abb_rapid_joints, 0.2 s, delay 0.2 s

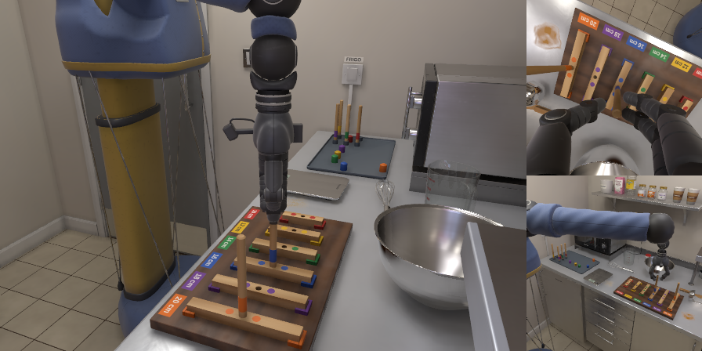R joints 103 76 -119 90 -73 0 -1, 653 -745 175, 2 -4 -100, -25 97 -4, 27, tips 0 -25 177, 15 24 178, -15 24 178. Torso joints 915. Base. Camera 808 -1372 498, -25 89 -38, 96 27 0
MoveAbsJ [103.0,76.3,-119.4,89.8,-72.5,0.2,-1.3], vmax, fine, tool0;
g_MoveTo 26.6;
Set_thumb [0.0,-25.3,176.7];
Set_index [15.2,23.7,178.2];
Set_middle [-15.2,23.9,178.3];
Set_torso [914.7];
Set_base [0.0,0.0,0.0];

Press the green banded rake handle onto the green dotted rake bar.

MoveAbsJ [109.2,74.8,-118.9,96.0,-79.2,1.4,5.7], vmax, fine, tool0;
g_MoveTo 21.1;
Set_thumb [0.0,-22.3,176.2];
Set_index [15.2,20.7,177.7];
Set_middle [-15.2,20.8,177.8];
Set_torso [911.9];
Set_base [-0.1,0.1,0.0];
